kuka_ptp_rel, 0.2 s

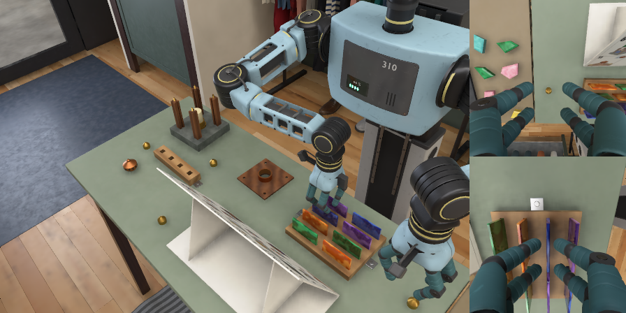R joints 78 14 -93 111 -103 89 98, 325 33 87, 0 0 -100, -100 0 0, 14, tips 19 -15 131, 19 15 131, -19 16 131, -19 -16 131. L joints 98 64 -84 98 -84 103 -55, 476 324 251, 0 0 -100, 0 -100 0, 34, tips 19 25 131, 19 -25 131, -19 -25 131, -19 25 131. Torso joints 727. Base. Camera 902 434 895, -45 -59 -67, -74 67 -10

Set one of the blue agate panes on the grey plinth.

R: PTP_REL {A1 -1.05, A2 -0.03, A3 -1.32, A4 -0.70, A5 -1.50, A6 -1.22, A7 -0.31}
R: GRIP(14.5)
